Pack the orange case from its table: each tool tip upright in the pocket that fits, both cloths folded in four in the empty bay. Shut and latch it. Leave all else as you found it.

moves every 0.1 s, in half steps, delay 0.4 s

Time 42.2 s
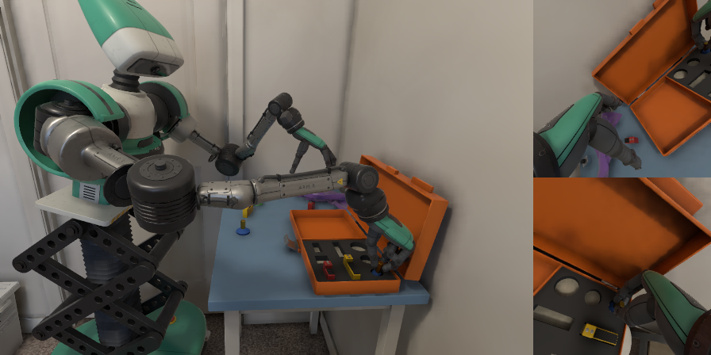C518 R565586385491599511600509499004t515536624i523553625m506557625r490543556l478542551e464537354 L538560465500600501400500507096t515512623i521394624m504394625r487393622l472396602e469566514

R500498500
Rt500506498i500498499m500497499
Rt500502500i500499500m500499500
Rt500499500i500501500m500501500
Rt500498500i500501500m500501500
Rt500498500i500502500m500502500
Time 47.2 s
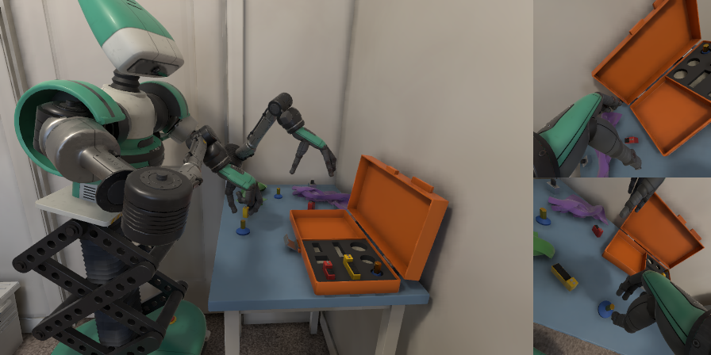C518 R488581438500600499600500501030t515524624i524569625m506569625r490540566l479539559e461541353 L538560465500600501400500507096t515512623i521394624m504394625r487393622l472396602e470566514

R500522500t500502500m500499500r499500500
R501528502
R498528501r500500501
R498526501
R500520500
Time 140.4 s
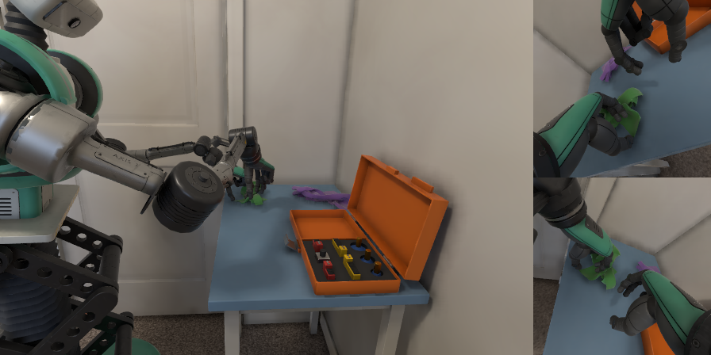C518 R495580470500600500543500590045t515517624i524577625m507577625r490541566l478539560e470543366 L479595497509600502403509478033t515478624i524429625m506429625r490460566l479461560e368560497

Lt500495500i500505500m500504500
Lt500495500i500505500m500505500
Lt500495500i500505500m500505500
Lt500495500i500505500m500505500
Lt500495500i500505500m500505500
Lt500495500i500505500m500505500
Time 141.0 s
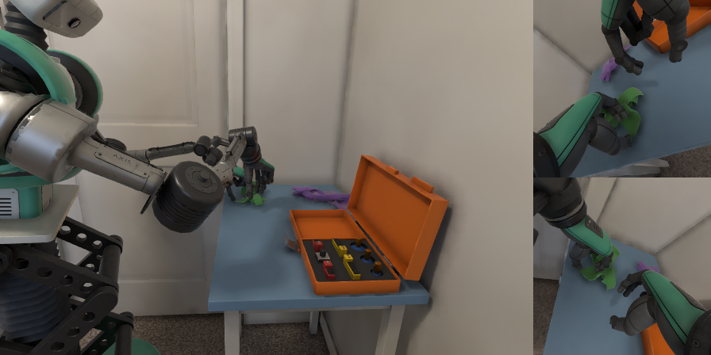C518 R495580470500600500543500590045t515517624i524577625m507577625r490541566l478539560e470543366 L479595497509600502403509478029t515475624i524432625m506431625r490460566l479461560e368560497

Lt500495500i500505500m500505500
Lt500495500i500505500m500505500
Lt500495500i500506500m500505500
Lt500495500i500506500m500505500
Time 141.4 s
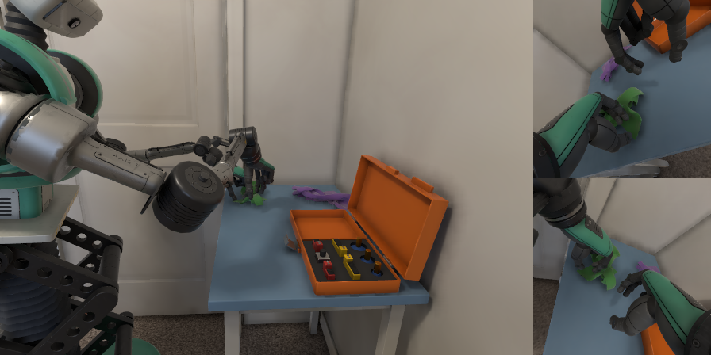C518 R495580470500600500543500590045t515517624i524577625m507577625r490541566l478539560e470543366 L479595497509600502403509478018t515470625i524437625m506437625r490460566l479461560e368560497

Lt500495500i500506500m500506500
Lt500495500i500506500m500506500
Lt500494500i500507499m500506500
Lt500494500m500506500
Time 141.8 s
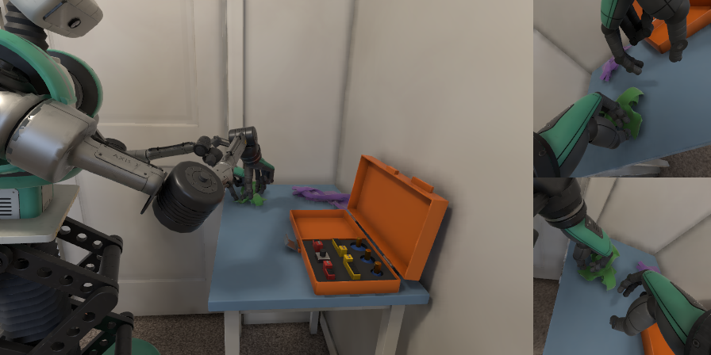C518 R495580470500600500543500590045t515517624i524577625m507577625r490541566l478539560e470543366 L479595497509600502403509478006t515464625i524443626m507443626r490460566l479461560e367560497

Lt500494499
Lt501489496i498505498m499506497r500500499
Lt502474490i495512495m498512493r500500497l501499498
Lt504463482i493517492m497518489
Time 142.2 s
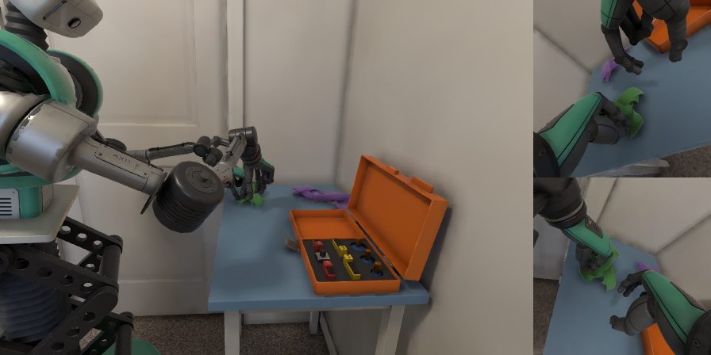C518 R495580470500600500543500590045t515517624i524577625m507577625r490541566l478539560e470543366 L479596497509600502403509478000t515459625i524450626m507449626r490460566l479461560e367560497

Lt504462481i493518491m497518488r500500497l501500497
Lr500500497l500500497
Lr500500497
Lr500500497l500500498
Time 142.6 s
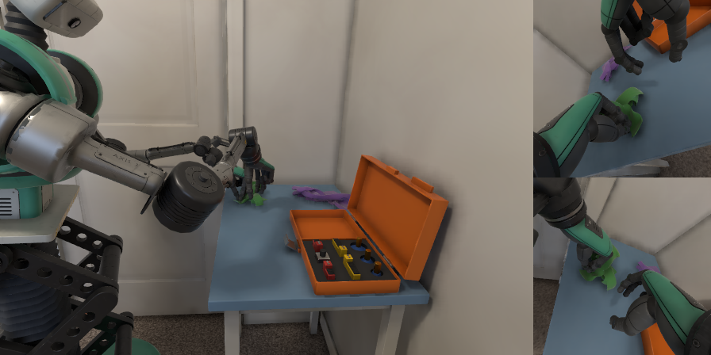C518 R495580470500600500543500590045t515517624i524577625m507577625r490541566l478539560e470543366 L479596497509600502403509478000t515457625i525451625m506452626r490460565l479461559e367560497

Lr500500497l501499498
Ll501499498
Lr500499497l500499498
Ll500500498
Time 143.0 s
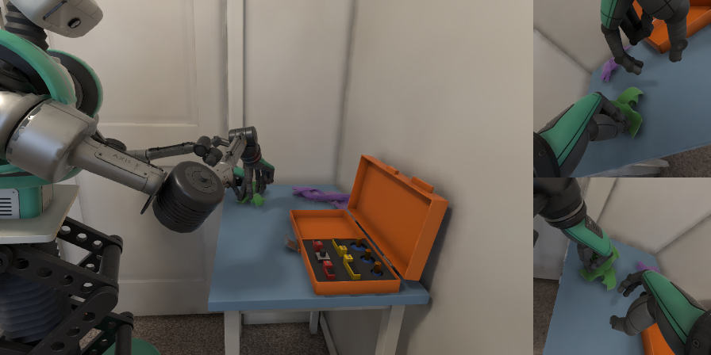C518 R495580470500600500543500590045t515517624i524577625m507577625r490541566l478539560e470543366 L479596497509600502403509478000t516453624i525452625m506454625r490460561l479461555e367560497

Ll500499498
Lr499499499l500499499
hold
Lr499499499
Lr500498499
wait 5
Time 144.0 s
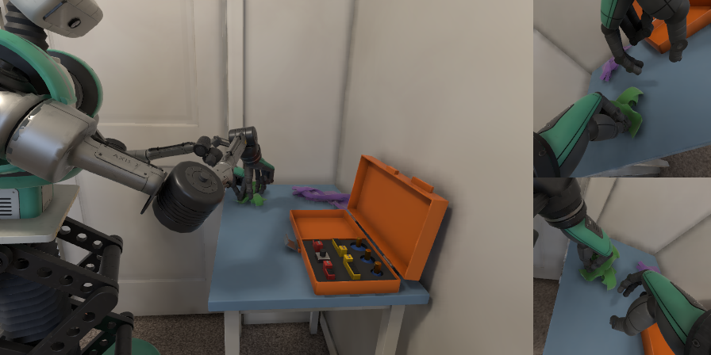C518 R495580470500600500543500590045t515517624i524577625m507577625r490541566l478539560e470543366 L479596497509600502403509478000t516453624i525452625m506454625r490457556l478459551e367560497

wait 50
L500498498
L500494498
L500490500
L500488502
L500488500
L498488500
L498490500
L500492500t499502500i499499500m500496500r500500501
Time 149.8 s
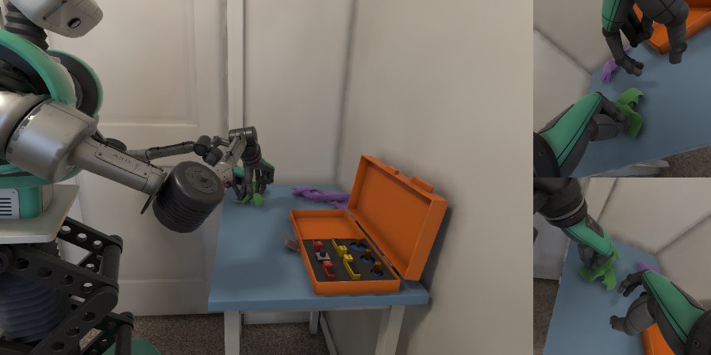C518 R495580470500600500543500590045t515517624i524577625m507577625r490541566l478539560e470543366 L480594497509600502403509478000t516453624i525452625m506454625r490457556l478459551e368560497

Lt500504500i500497501m499495501r500502504l500501503
Lt500504499r500502506l501502505
Lt501501498i500501499m499499500r500502507l501502506
Lt500499499
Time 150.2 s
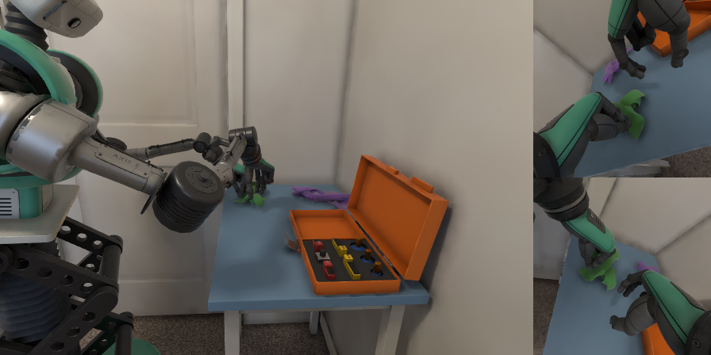C518 R495580470500600500543500590045t515517624i524577625m507577625r490541566l478539560e470543366 L479592497509600502403509478000t516453624i525452625m506454625r490457556l478459551e368560498

Lt501496498i499503499m500501499r500500502l500500501
Lt501496499r500500499l500499499
Lr500500498l500499498
Lr500500498
